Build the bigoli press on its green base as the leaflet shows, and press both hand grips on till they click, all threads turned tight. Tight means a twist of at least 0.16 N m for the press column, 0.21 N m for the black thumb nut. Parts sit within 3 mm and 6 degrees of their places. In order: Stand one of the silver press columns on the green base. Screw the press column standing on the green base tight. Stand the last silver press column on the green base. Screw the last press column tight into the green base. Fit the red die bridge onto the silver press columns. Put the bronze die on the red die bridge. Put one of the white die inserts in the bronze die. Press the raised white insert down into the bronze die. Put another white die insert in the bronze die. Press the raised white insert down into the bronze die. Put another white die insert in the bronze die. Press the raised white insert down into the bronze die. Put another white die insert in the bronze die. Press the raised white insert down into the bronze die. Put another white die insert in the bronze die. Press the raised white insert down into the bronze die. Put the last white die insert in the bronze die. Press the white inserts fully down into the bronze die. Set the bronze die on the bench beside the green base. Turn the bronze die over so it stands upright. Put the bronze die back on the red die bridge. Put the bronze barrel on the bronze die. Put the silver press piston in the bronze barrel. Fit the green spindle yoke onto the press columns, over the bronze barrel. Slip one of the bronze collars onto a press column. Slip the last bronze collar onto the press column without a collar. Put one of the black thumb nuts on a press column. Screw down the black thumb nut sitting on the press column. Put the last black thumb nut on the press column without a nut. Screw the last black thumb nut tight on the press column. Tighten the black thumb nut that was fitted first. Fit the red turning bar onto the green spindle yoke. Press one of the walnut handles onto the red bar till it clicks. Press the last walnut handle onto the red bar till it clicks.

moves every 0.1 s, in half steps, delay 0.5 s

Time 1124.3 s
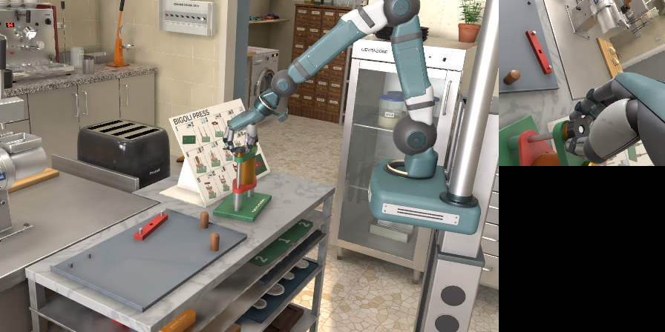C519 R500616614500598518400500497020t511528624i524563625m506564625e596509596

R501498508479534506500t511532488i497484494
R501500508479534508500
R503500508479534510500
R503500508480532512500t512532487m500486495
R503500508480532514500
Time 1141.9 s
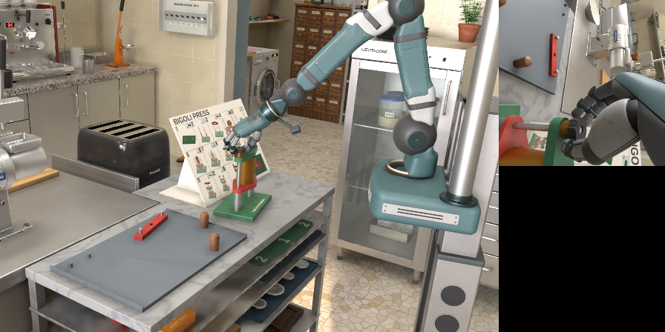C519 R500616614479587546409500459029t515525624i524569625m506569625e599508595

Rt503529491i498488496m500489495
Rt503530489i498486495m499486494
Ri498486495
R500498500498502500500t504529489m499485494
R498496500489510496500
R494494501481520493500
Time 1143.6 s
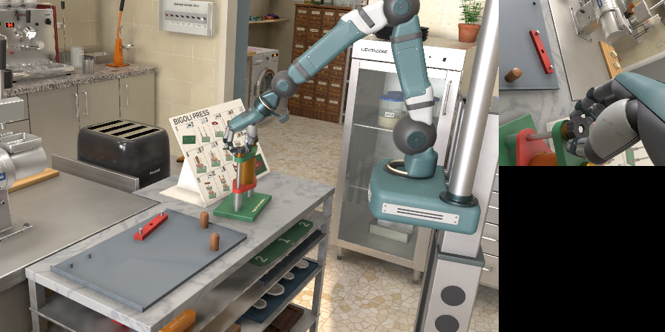C519 R499616615499598521400500492019t510528624i525563624m505563624e596509596

R501498506479532506500t519530488
R501498508479532508500
R504500510479532510500
R503500508479532510500t518531488
R503500508479530510500
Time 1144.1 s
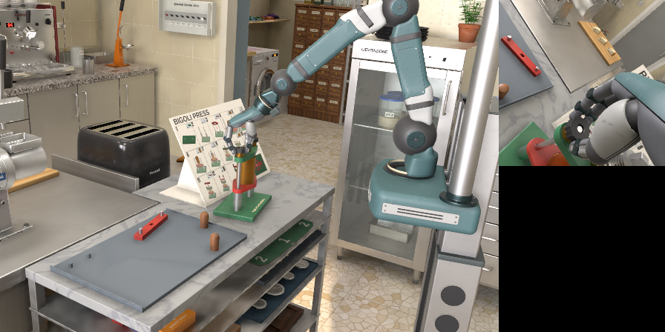C519 R499616615500600500402500522018t505529623i525562625m505563624e596509596

R503500506487520508500t520530488i496486494m500484493
hold
R498500502t521530488m500485494
hold
R500500498500500500500
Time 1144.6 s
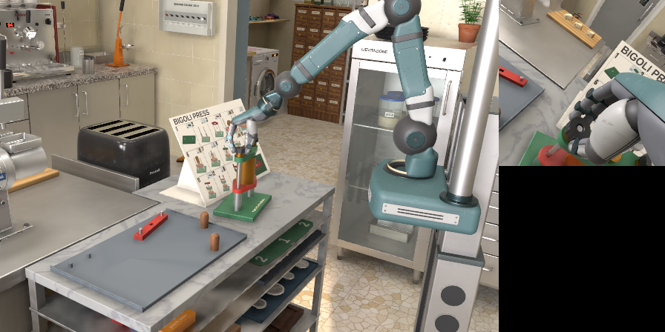C519 R500616615490598483412500548019t507529623i525562625m505565625e597509596

hold
hold
hold
Rt517526491i497486495m500487495
Rt509511498i499494498m500494498
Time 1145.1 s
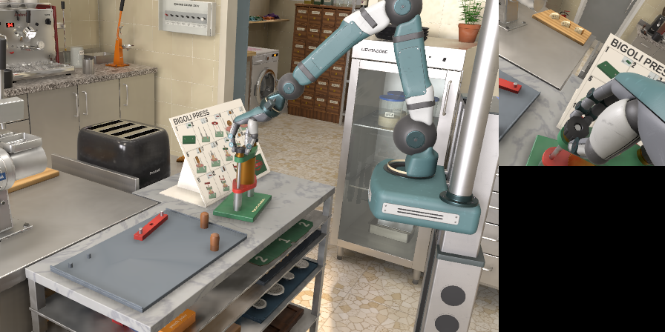C519 R500616615485597478417500555019t508530623i524564625m506564625e598509596

Rt500499500i500501500m500501500
Rt500497500i500503500m500503500
Rt501496500i500505500m500504500
Rt505491501i500509500m500508500
Rt508492501i500506500m501508500
R500500502t506496501m501503500
R500500502t504500500
R498500500511484494500
R496500499528460485500
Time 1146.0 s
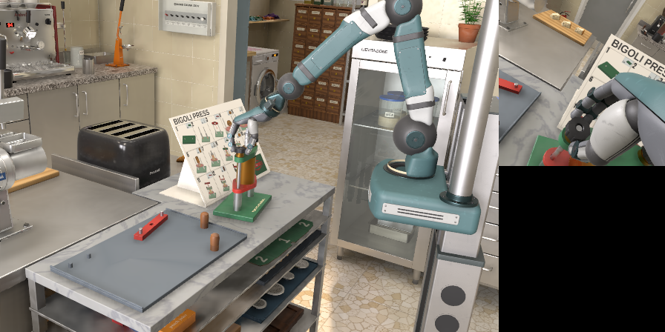C519 R500616615485597478416500555026t506526623i524567625m506568625e598509596

R495498497536448484500
R497498492536446488500
R498500490537444492500
R500500490538444496500t501500500
R501500492540446499500
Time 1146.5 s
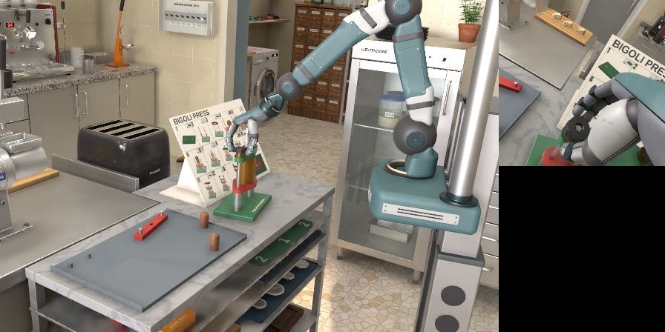C519 R500616615488597481414499551037t514520624i524573625m507573625e598509596

R503502491541446503500
R507504491542448509500
R507504493543452513500
R503502495530468509500
hold
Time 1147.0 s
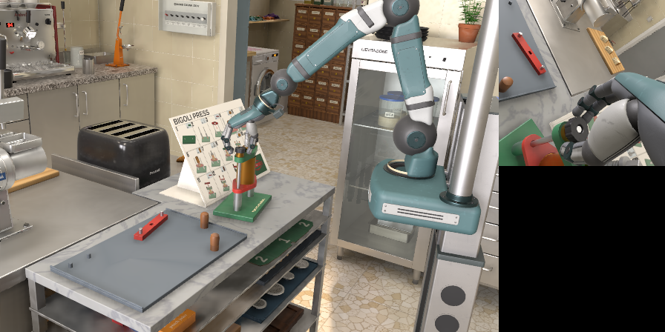C519 R499616615500599514400500502037t515521624i524573625m507573625e596509596

R500500500
hold
hold
hold
R498480500
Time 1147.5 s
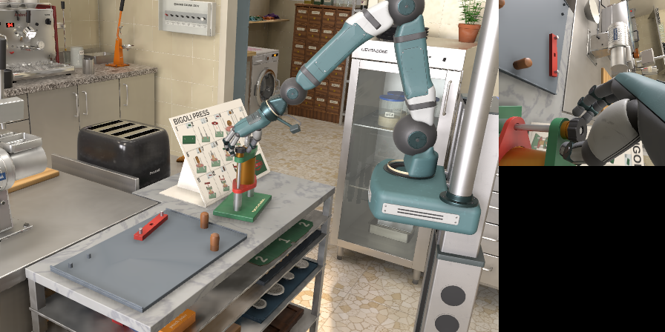C519 R500616614480587545409500459037t515521624i524573625m507573625e599508595

R498460498t500504500i500496500m500495500
R490450490498500500500
R474450480494500499500t500504500i500496500m500495500
R454478467489502496500t500503500i500496500m500495500
R438512456487502494500t500503500i500496500m500495500
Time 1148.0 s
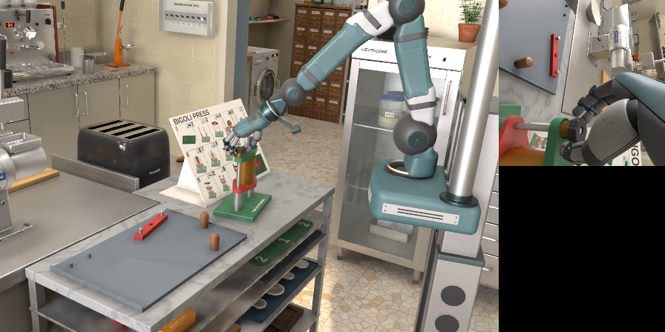C519 R500616614480587546409500459037t515521624i524573625m507573625e599508594

R428540449486502492500t500503500i500496500m500497500
R425552444485504493500t500503500
R427554441483506495500i500499500m500499500
R427556440483506495500t501511497i499495499m499494498
R425556440485508496500t500504499i499498499m500498499
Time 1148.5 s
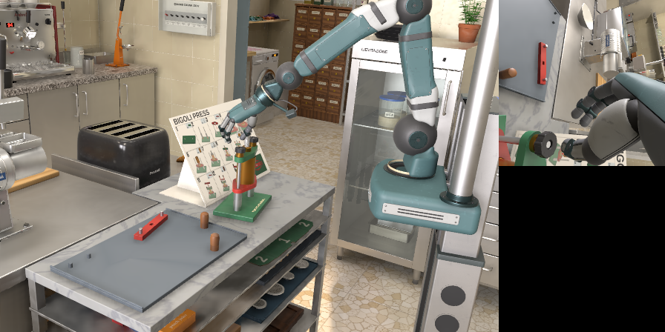C519 R494606610481589542409500459027t515525624i524568625m507567625e601508593

R425556442483510497500t501511497i499494498m500495498
R427556443483512497500t499498501i500501501m500501501
R427556441483512497500t500505499i500498500m500498500
R425556442483512497500t499493502i501504501m500504501
R425556442483514497500m500504501
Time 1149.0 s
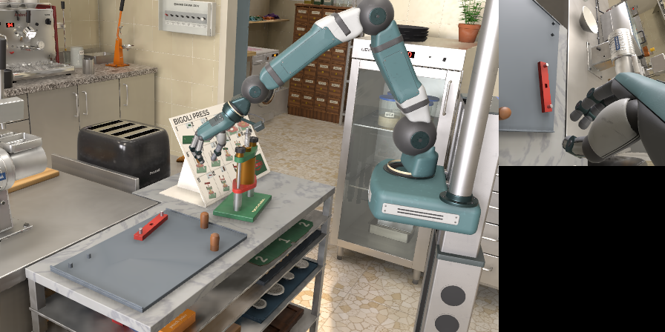C519 R475619595489595529407501463017t516530624i524563625m506562625e578516592

R427556443483514497500
R430556445484514499500
R437548452486514500500
R451540462488512500500
R472532476492508501500
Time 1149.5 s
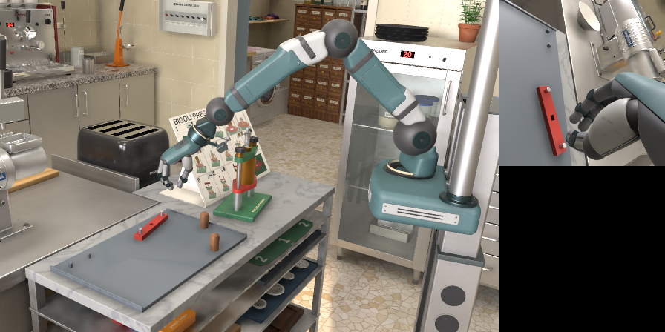C519 R454634579496599515404501473009t516536623i523560624m506560624e556532587

R488526490
hold
R500504500
R500500500
hold
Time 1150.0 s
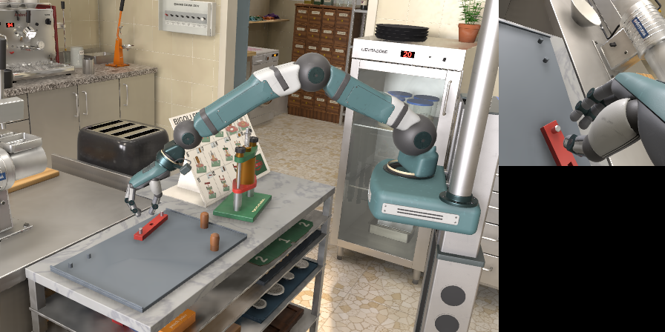C519 R437648566501600502401501486018t515530624i524564625m506564625e542553582

R500502500
R500516500
R500530500
R500534500
R500530500
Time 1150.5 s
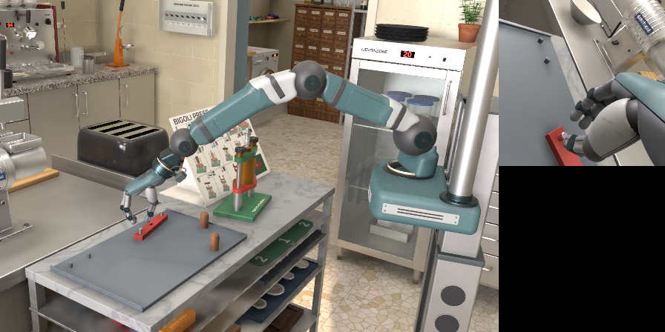C519 R436652564500600500401500487019t515530624i524564625m506564625e541557581

R502516500
hold
hold
R500500502t500504500i500496500m500495500
hold
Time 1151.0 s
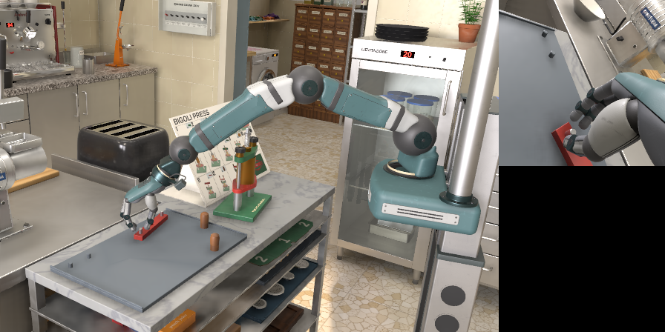C519 R435658564500600500401500487019t515530624i524564625m506564625e539560581

Rt500504500i500496500m500495500
Rt500504500i500496500m500495500
Ri500496500m500495500
Rt500503500i500496500m500495500
Ri500496500m500495500
Rt500499500i500496500m500500499
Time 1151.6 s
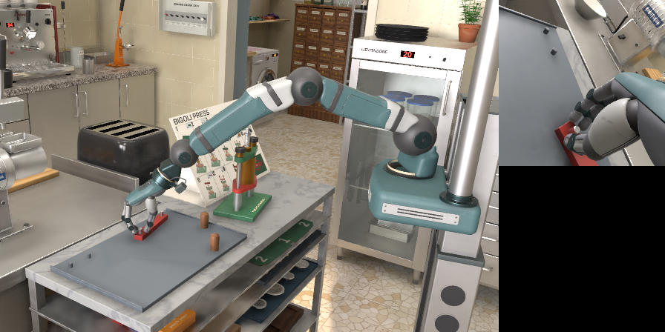C519 R436659564500600500401500487013t515533624i524561625m506560625e539561581

Ri500495500m500501499
Rt500503499i499500500m500498499
Rt500506499i499500499m500496499
R500500500t500505499
Ri500499499
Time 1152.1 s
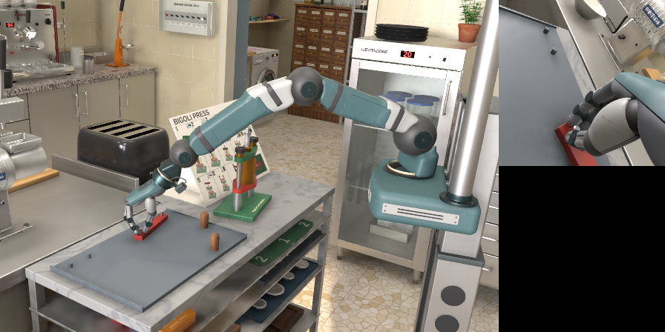C519 R436659564500600500401500487004t515536624i524555625m506554626e539561581

hold
hold
R513500496
R527500493500498500500
R539500493
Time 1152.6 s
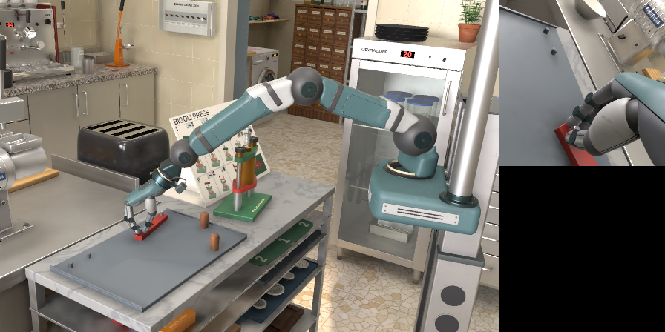C519 R436659564500600500401500487002t515536624i524554625m506553625e539561581

R542500495
R538500498
R530500499
R516500499
hold
hold
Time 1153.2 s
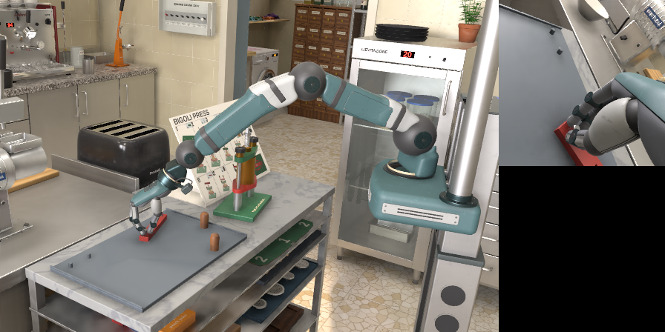C519 R441659563500600500401500486002t515537624i524554625m506553625e541556581

Ri499499500m500498500
Rt500501500i500499500m500499500
Rt500499500i500501500m500501500
R500500502t500497500i500503500m500504500
Rt500495500i500506500m500506500
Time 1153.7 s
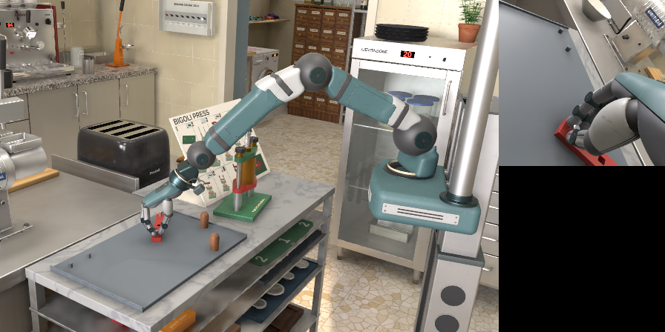C519 R447659563500600500401500486001t515537624i524554625m506553625e543551581

R500498500500500500500t500493500i500509500m500511500
Rt501496500i500507500m500508500
Ri500504500
Rm500501500
hold
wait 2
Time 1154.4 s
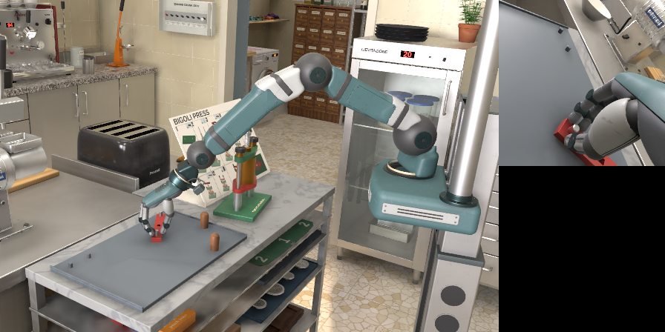C519 R447659563500600500401500486016t514531624i524562625m507562625e543551581

R500490502t500490500i500509500m500509500
R499480504
R499478518500502500500
R498484535500506500500
R497484551500508500500
R494484560500510500500
R494488550500508500500
R496494535500506500500
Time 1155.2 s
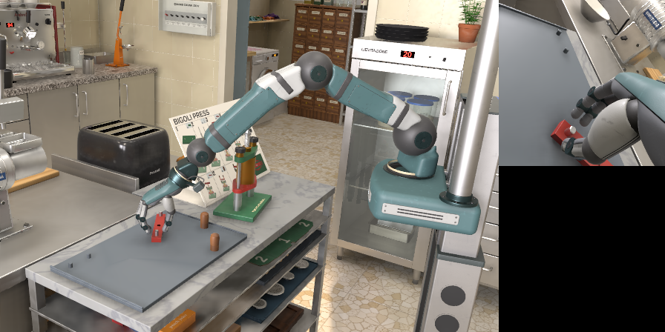C519 R447657563500600500401500486032t515523624i524570625m507571625e544550581

R497504519
R499512508
R501512504
hold
hold
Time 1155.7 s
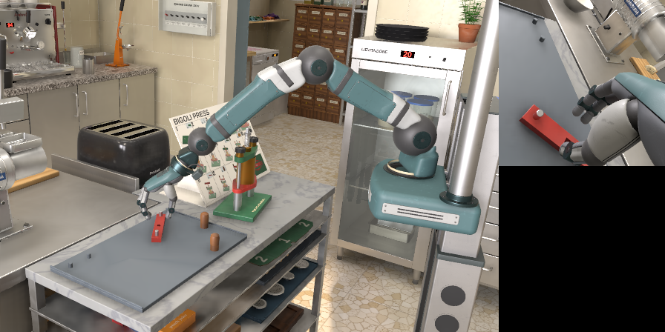C519 R446653575500600500400500493038t515520624i524573625m507573625e545547586

hold
R500510500
R500522500
R500530500
R500532500
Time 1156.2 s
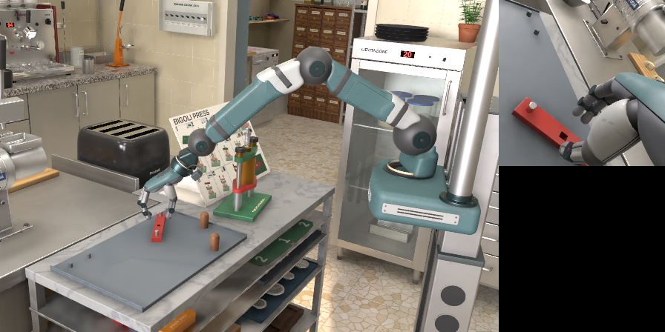C519 R445654578500600500400500495038t515520624i524573625m507573625e544548587

R502528500
R502520500
R502512500
hold
hold
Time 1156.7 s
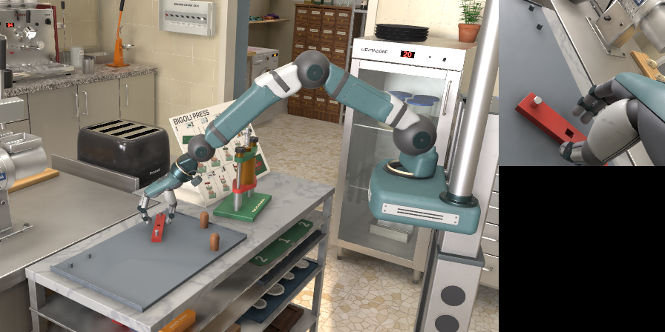C519 R445659578500600500400500494038t515520624i524573625m507573625e543551587

Rt500505500i500496500m500495500
hold
Rt500505500i500496500m500495500
Rt500504500i500496500m500495500
Rt500504500i500496500m500495500
Rt500504500i500496500m500499500
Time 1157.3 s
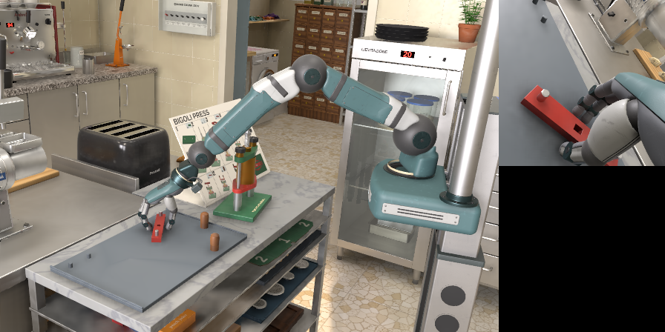C519 R446663578500600500400500494037t515520624i524573625m507573625e542553587

Rt500504500i500496500
Rt500501500i499500500m500498499
Rt501509498i499496499m500493498
Rt502519494i498491497m499489496
Rt502525491i498487496m499487495
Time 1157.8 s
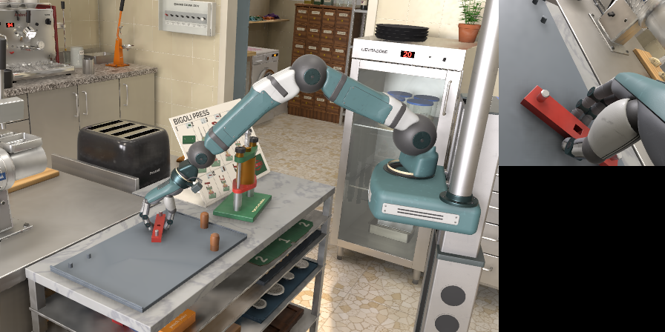C519 R446663578500600500400500494024t515527624i524566625m507566626e542553587

hold
Rt502524491m499487495
R498500502
hold
hold
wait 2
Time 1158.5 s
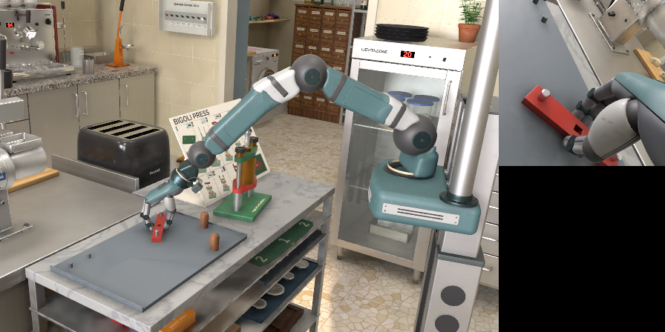C519 R446663578500600500400500494020t515529624i523565625m506565625e542553587

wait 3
R500482502
R500460502
R507430507
R519408515500502500500
R533404529500504500500
R546412541500506500500
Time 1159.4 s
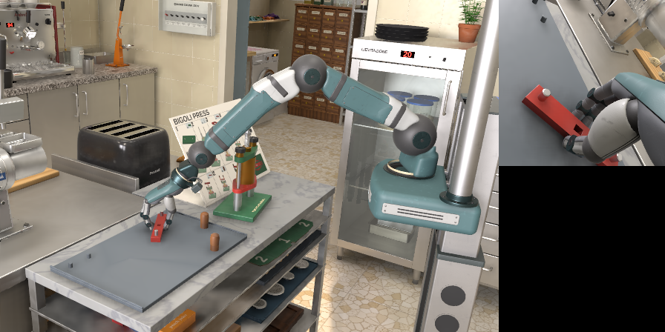C519 R446663578500600500400500495020t515529624i523565625m506564625e542553587

R555424549502508500500
R562430556502508498500
R565432558502508498500t501524492
R565434558502510500500
R565434558500510500500
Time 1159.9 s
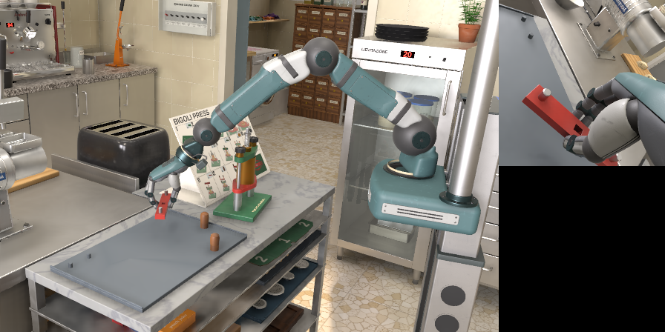C519 R450645582500600500400500496020t515529624i523565625m506565625e550540589

R565434558502510498500
R565432560502512498500
R565434560500512498500
R565434558502512500500
R565432560502512500500
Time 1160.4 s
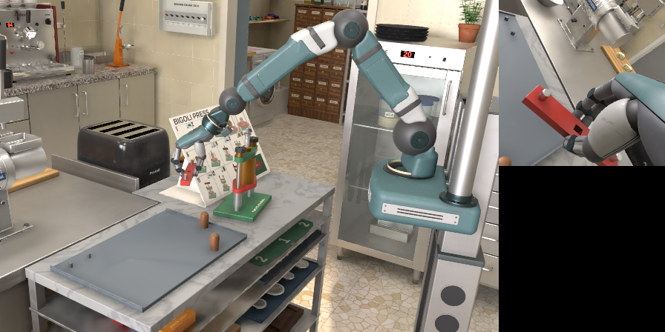C519 R466626596499600501400499504020t515529624i523565625m506565625e567523594

R565432560502514498500
R563434560500514498500
R561438559502514498500
R556450553502514498500
R544480541500510500500
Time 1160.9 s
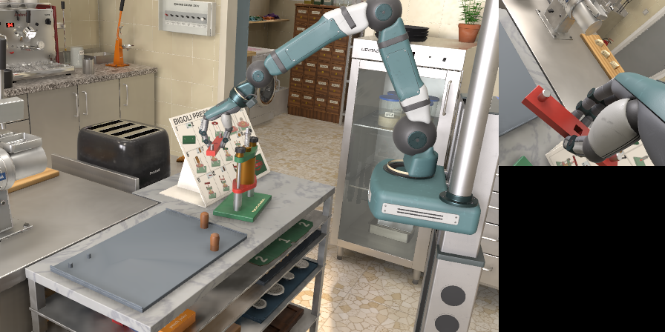C519 R483609611500600502401499515020t515529624i523565625m506565625e588512596

R529508529502508500500
R515526518
R506528509
R501518504
hold
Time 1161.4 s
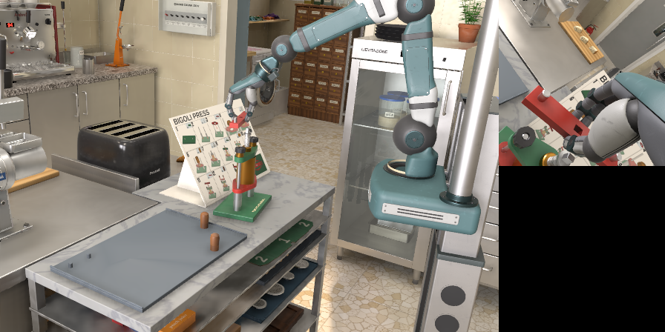C519 R500593625501600502404500527020t515529624i523565625m506565625e607507595

hold
hold
hold
R500504500498502500500t500524491
R500510500
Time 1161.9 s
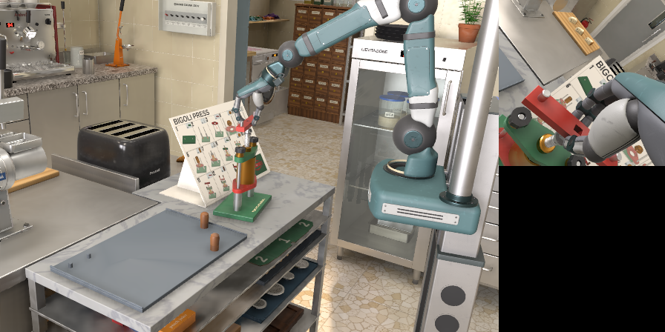C519 R504598629501600503405500530020t515529624i523565625m506565625e607507595

R500514500
R500512500
hold
hold
hold
R500502500
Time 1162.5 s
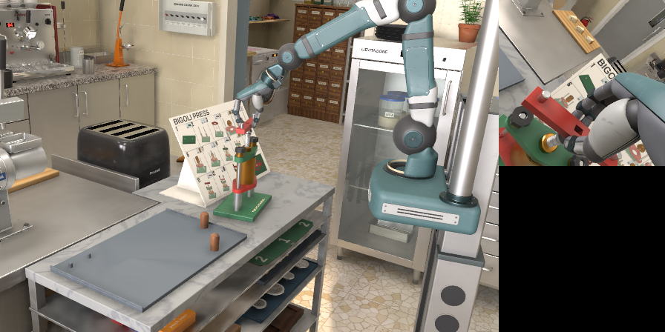C519 R504600629501600502405500531020t514529624i523564625m506565625e606507596

R500508500
R500510500
R502508502t503524491
R502504502
R500500500
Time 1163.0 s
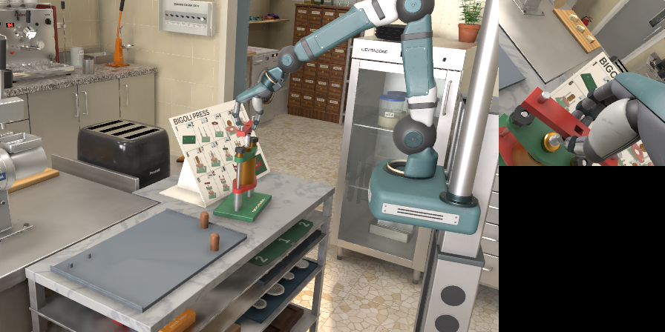C519 R504601629501600502405500531020t513529624i523564625m506565626e606507596

hold
hold
R500502500t502518494i499491497m500490496
Rt501506499i500497500m500496499
Rt500499500i500501500m500501500
